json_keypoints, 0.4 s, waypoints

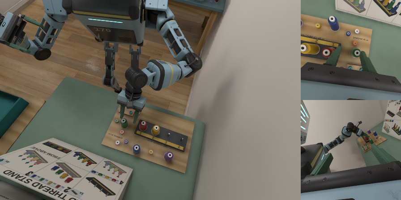R 381 -245 315, 26 96 -11, 89 -28 -36, 110. L 612 172 112, 49 -13 -86, -26 -97 0, 54. Base. Camera 860 259 778, -47 1 -88, -9 99 6
{"right": {"points": [349.8, -360.2, 327.4, 323.3, -226.7, 338.3, 438.8, -263.2, 291.1]}, "left": {"points": [552.8, 187.7, 215.9, 602.1, 136.5, 112.4, 621.2, 208.1, 112.6]}, "base": [0.0, 0.0, 0.000]}

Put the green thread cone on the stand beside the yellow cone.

{"right": {"points": [349.6, -360.1, 327.5, 323.1, -226.6, 338.4, 438.6, -263.2, 291.2]}, "left": {"points": [549.4, 164.2, 200.9, 596.1, 111.4, 97.0, 617.6, 182.3, 97.1]}, "base": [0.0, 0.1, 0.000]}
